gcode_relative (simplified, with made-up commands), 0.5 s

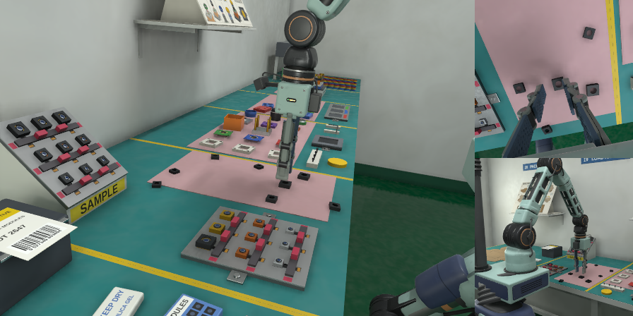R 449 -25 49, 1 1 -100, 2 -100 -1, 35. Base. Camera 330 708 330, 28 -90 -34, -94 -32 8

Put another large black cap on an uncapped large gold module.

G91 G1 X-1.4 Y-8.2 Z-6.8
